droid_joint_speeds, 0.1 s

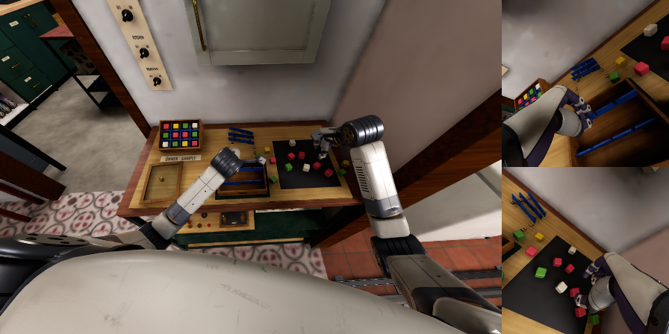R joints 32 19 -23 106 23 -90 15, 588 -155 154, 0 0 -100, 97 24 0, 21, tips 15 21 124, 16 72 125, 6 44 75, -10 40 66, -21 39 59. L joints 13 18 -31 118 -7 -92 48, 504 153 73, 6 0 -100, -96 -28 -6, 0, tips 15 -39 124, 24 -53 126, 6 -53 125, -10 -42 56, -22 -41 51. Torso joints 782. Base. Camera 121 14 643, 57 11 -81, 20 -98 0

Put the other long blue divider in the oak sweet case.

[0.00, 0.00, 0.00, 0.00, 0.00, 0.00, 0.00, 0.78, 0.000, 0.000, 0.000, 0.000, 0.000, 0.000, 0.000, 0.000, 0.000, 0.000, 0.000, 0.000, 0.000, 0.000, 0.000, -0.01, -0.01, -0.02, -0.01, -0.02, 0.01, 0.01, 1.00, 0.000, 0.000, 0.000, 0.000, 0.000, 0.000, 0.000, 0.000, 0.000, 0.000, 0.000, 0.000, 0.000, 0.000, 0.000, 0.000, 0.000, 0.000, 0.00]
